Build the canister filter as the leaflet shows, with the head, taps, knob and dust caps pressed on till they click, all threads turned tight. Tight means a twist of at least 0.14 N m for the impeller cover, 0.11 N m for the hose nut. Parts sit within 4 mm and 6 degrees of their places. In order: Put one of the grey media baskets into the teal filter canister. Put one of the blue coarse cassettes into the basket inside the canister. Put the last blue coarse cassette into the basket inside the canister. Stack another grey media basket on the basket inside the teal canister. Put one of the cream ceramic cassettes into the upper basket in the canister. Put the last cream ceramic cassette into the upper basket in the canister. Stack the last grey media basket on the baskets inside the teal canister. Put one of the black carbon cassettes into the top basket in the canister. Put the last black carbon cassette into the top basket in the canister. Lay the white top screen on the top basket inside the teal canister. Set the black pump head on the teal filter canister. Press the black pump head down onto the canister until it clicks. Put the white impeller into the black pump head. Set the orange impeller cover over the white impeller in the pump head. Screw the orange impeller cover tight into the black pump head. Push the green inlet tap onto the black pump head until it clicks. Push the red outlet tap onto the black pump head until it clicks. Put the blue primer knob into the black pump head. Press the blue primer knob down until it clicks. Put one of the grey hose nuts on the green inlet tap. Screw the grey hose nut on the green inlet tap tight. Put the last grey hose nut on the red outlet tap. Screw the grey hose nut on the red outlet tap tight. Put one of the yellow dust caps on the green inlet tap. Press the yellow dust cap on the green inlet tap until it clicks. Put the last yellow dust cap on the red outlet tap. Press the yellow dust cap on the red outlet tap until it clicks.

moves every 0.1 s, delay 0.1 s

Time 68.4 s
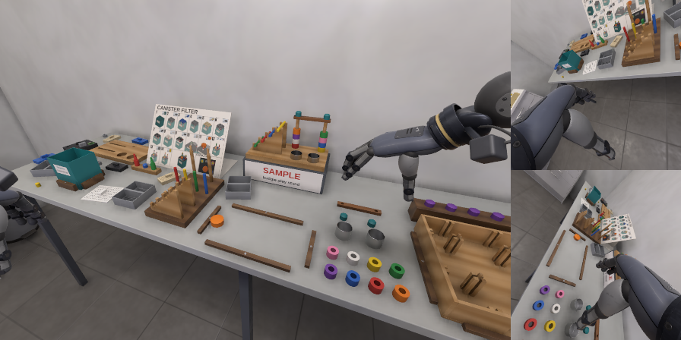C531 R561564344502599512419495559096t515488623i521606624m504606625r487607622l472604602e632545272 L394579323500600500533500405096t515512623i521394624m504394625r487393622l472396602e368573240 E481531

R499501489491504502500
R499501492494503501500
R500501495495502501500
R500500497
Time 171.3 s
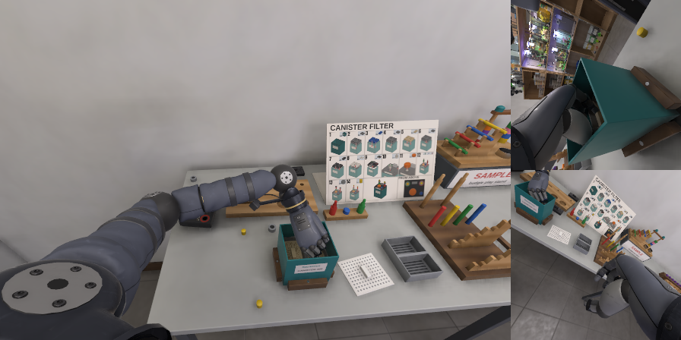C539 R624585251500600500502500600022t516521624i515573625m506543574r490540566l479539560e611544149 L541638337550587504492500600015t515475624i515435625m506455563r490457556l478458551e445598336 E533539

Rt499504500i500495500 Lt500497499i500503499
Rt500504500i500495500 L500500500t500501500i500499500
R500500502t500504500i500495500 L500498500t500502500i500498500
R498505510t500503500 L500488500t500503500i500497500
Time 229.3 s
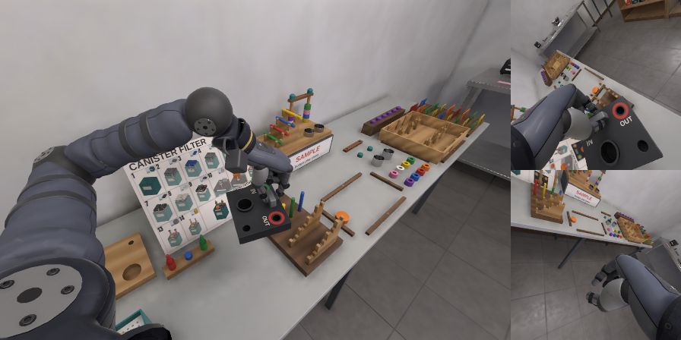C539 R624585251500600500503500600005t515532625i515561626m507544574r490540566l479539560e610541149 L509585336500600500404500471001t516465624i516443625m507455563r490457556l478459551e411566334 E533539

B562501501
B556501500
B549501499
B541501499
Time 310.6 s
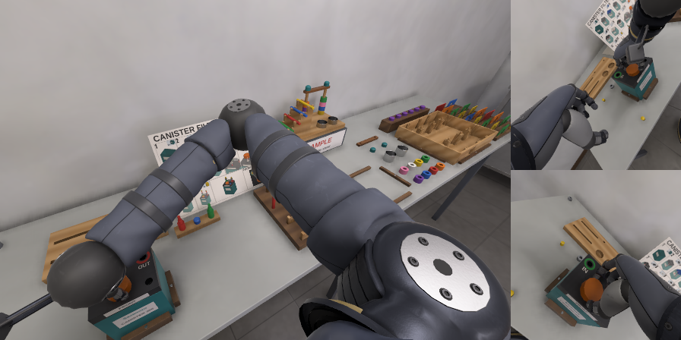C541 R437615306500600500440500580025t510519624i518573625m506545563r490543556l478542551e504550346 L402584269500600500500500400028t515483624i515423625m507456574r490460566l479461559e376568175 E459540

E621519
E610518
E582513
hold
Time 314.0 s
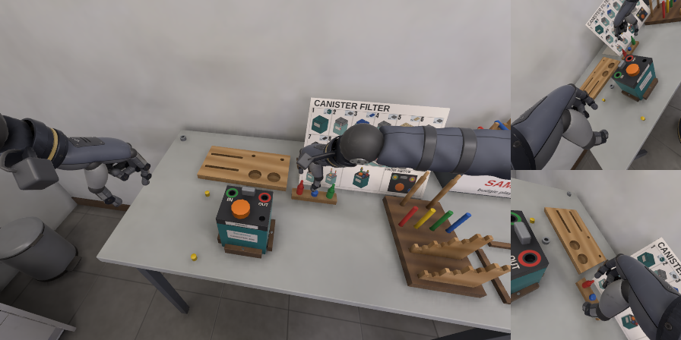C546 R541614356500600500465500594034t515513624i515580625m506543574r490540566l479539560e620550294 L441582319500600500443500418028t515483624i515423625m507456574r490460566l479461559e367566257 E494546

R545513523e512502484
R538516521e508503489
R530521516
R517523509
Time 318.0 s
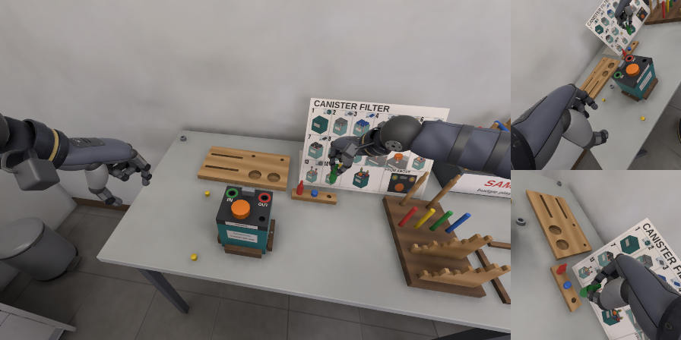C546 R556611365499600501457499590001t515535625i516558626m507544565r490541558l479540553e624549289 L441583319500600500443500418028t515483624i515423625m507456574r490460566l479461559e366566257 E494546

R457473488500483500500m500501498r499501499l500501499e488486515
R452481487500482500500e483489520
R450488485500481500500e481493522
R449491485500480500500r500501499l500501499e479495523
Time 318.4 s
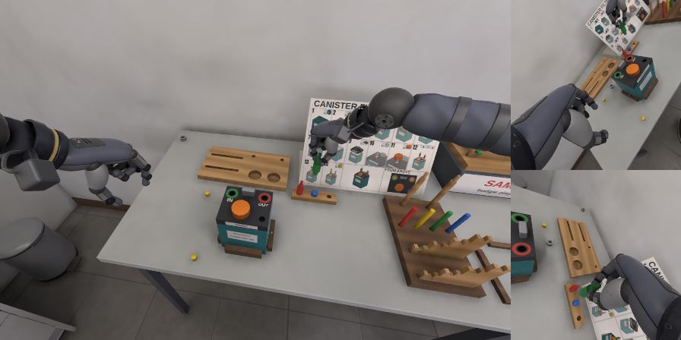C546 R537600360500600500436500577001t515535625i516558626m507545563r490541557l478541551e618543297 L441583319500600500443500418028t515483624i515423625m507456574r490460566l479461559e367566257 E494546

R449493485499480501500e476495524
R449493486499481501500e472495525
R448492486500481500500e469494525
R449493485500481500500
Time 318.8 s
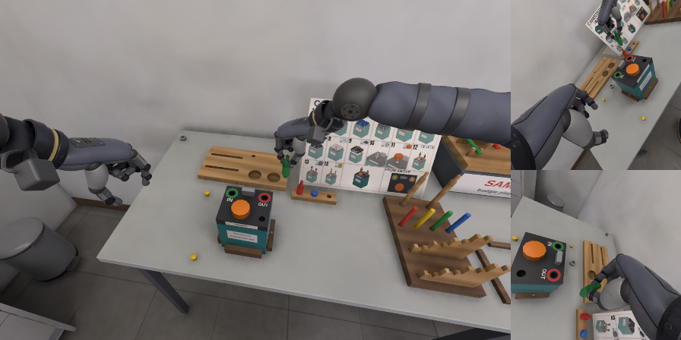C546 R515597353500600499416500554001t515535625i516558626m507545563r490542556l478542551e605541308 L441583319500600500443500418028t515483624i515423625m507456574r490460566l479461559e367566257 E494546

R449493484500481501500
R450494485500481501500
R455499487500483501500e464502519
R464506489500486500500
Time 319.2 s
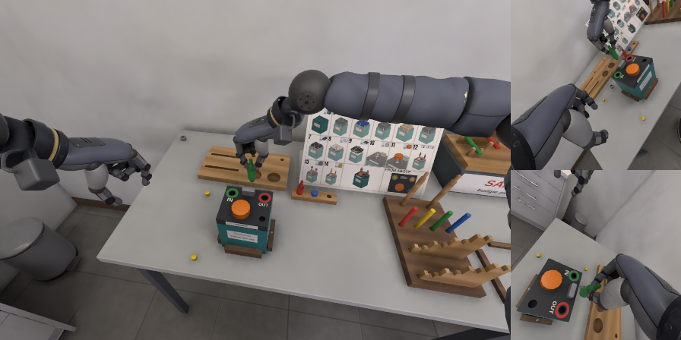C546 R493594347500600499404500527001t515535625i516558626m507545563r490542556l478542551e590541317 L441583319500600500443500418028t515483624i515423625m507456574r490460566l479461559e367566257 E494546

R479515494500492500500
R493520498500497501500
R501514500
hold
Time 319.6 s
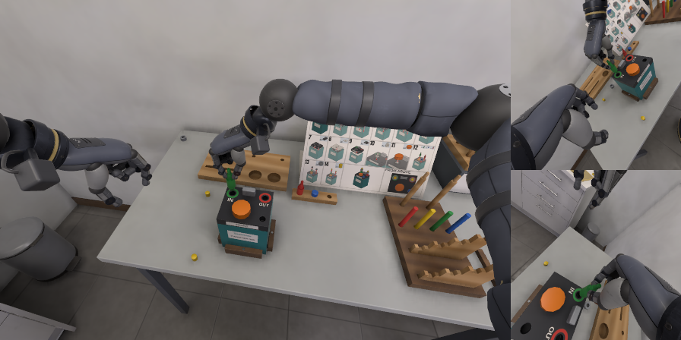C546 R485601344500600499401500517001t515535625i516558626m507545563r490542556l478542551e585546320 L442583319500600500443500418028t515483624i515423625m507456574r490460566l479461559e367566257 E494546

hold
hold
R499500500
R500502500500500502500
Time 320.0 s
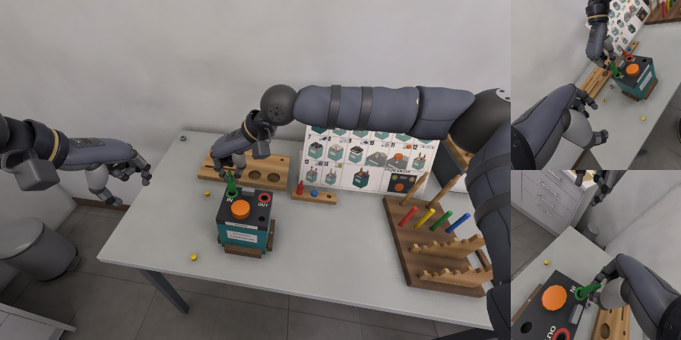C546 R485601344499600499402499517001t515535625i516558626m507545563r490542556l478542551e585546320 L441583319500600500443500418028t515483624i515423625m507456574r490460566l479461559e367566257 E494546

R502505500500500503500
R502506500500500503500
R501506500
R500505500
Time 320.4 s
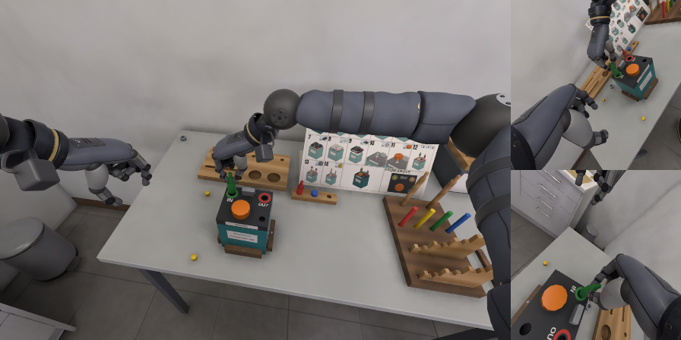C546 R485603344496600499402496517001t515535625i516558626m507545563r490542556l478542551e587548319 L441583319500600500443500418028t515483624i515423625m507456574r490460566l479461559e366566257 E494546

R499505500
R500506500
R500506500
R501505500
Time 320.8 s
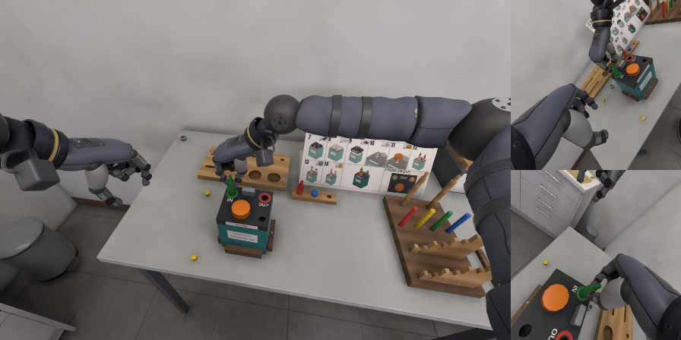C546 R485606344496600499402496517001t515535625i516558626m507545563r490542556l478542551e587550319 L441583319500600500443500418028t515483624i515423625m507456574r490460566l479461559e367566257 E494546

R500503499
hold
hold
hold
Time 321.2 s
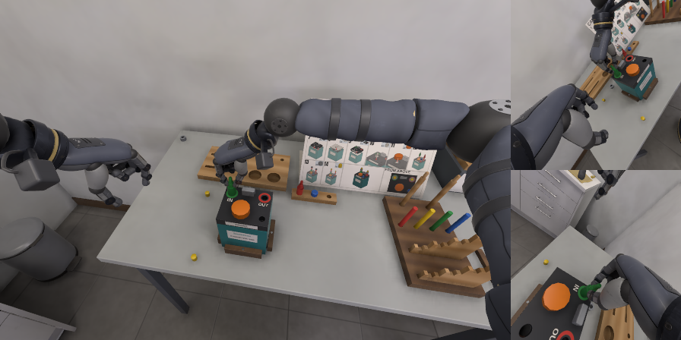C546 R485606344496600499402496517001t515536625i516558626m507545563r490542556l478542551e587550320 L441583319500600500443500418028t515483624i515423625m507456574r490460566l479461559e367566257 E494546

R500503500t503524490i504477489l500499501
R500505500t505533485i507468483
R500508500t505533484i506468482r500501500
R501512500t506533484i505467482l501500500e500501500
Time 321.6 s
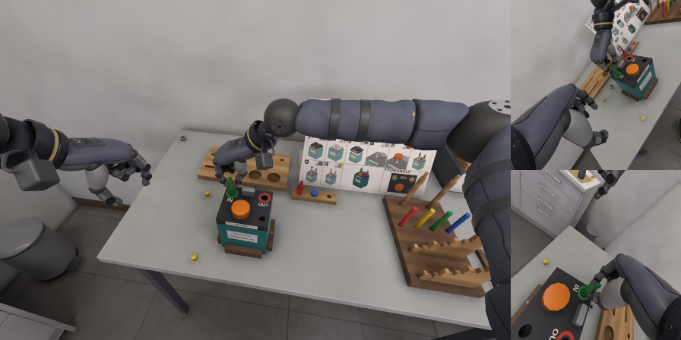C546 R485607345495600499402495517000t514536624i517558626m507545563r490542556l478541551e586550320 L441583319500600500443500418028t515483624i515423625m507456574r490460566l479461559e367566257 E494546

R501515500e498503501
R501518501t505534484i506468483
R501520501
hold
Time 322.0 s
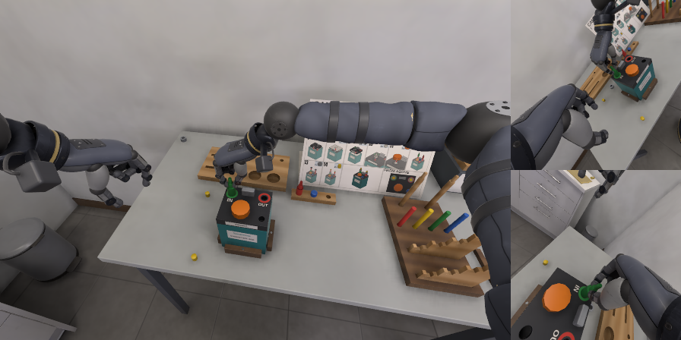C546 R484608345494600500402494517000t513536624i516557625m507545563r490543556l478541551e586551321 L441583319500600500443500418028t515483624i515423625m507456574r490460566l479461559e366566258 E494546

R501514501
R501507501
R501502501
R501497500
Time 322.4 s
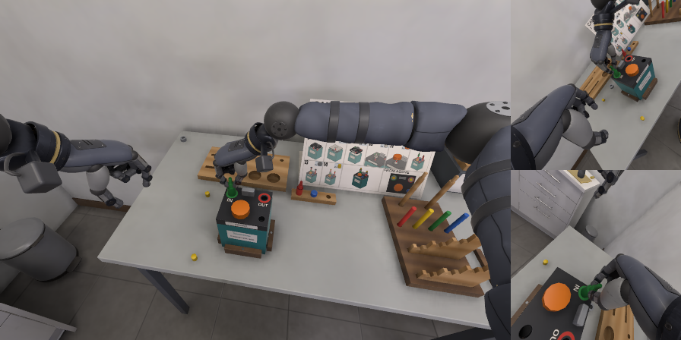C546 R485608345495600499402495517000t513536624i516557625m507545563r490543556l478541551e587550320 L441583319500600500443500418028t515483624i515423625m507456574r490460566l479461559e367566257 E494546

R501496500
R500497500
hold
hold
R500500499
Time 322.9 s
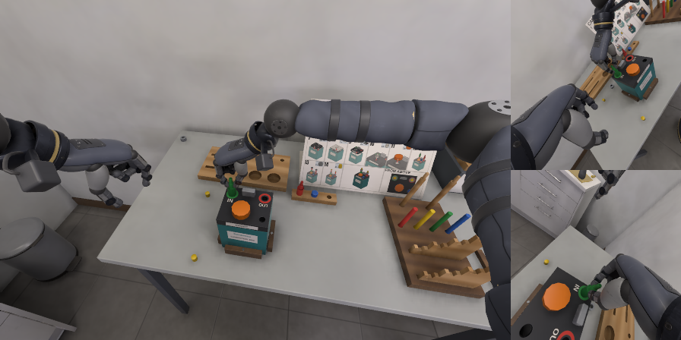C546 R485607344496600499402496517000t513537624i516558626m507545563r490543556l478541551e587550319 L441583319500600500443500418028t515483624i515423625m507456574r490460566l479461559e367566257 E494546

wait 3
R501498500t505529487i505471486
R501497500t502513496i502487496
Rt500499500i500501500
R500495500t500498500i500501500
R500486500t500497499i500502499
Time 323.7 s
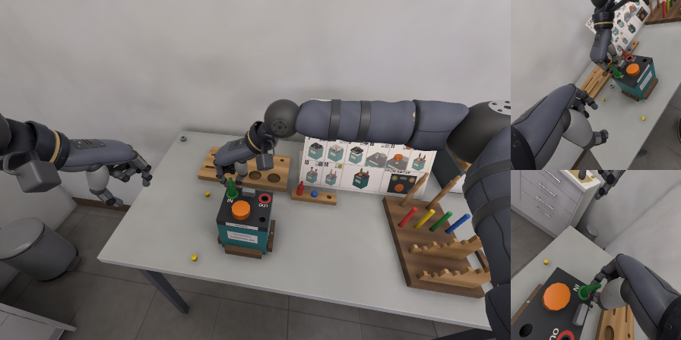C546 R485607344496600499402496517003t513534625i516560626m507545563r490543556l478541551e587550319 L441583319500600500443500418028t515483624i515423625m507456574r490460566l479461559e367566257 E494546

R501476501t500497499i500503499
R504470507500502499500t501492500i499508500m500500502r500498503l500499501
R506470516500503499500i499506500m500499507r500497504l500498505
R511487529500505500500m500500506r500498506e501495499
